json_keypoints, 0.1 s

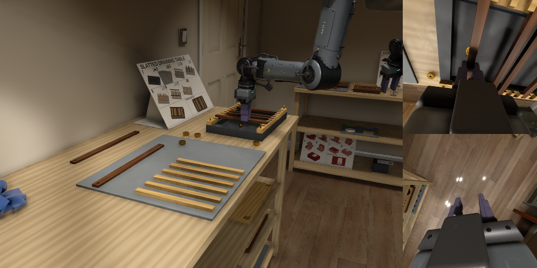R 408 -378 144, 29 -20 -94, -10 -98 18, 40. L 425 331 64, 0 0 -100, 69 -73 0, 16. Base. Camera -825 956 469, 89 -31 -32, -33 -94 0
{"right": {"points": [373.0, -353.5, 255.8, 411.2, -348.2, 138.3, 404.9, -407.0, 148.9]}, "left": {"points": [425.7, 331.4, 184.2, 437.8, 318.3, 64.2, 413.0, 344.5, 64.3]}, "base": [0.0, 0.0, 0.000]}

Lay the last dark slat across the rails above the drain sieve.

{"right": {"points": [372.9, -353.5, 255.8, 411.0, -348.2, 138.2, 404.7, -407.0, 148.9]}, "left": {"points": [426.1, 332.3, 178.2, 436.4, 321.0, 58.2, 415.0, 343.7, 58.3]}}
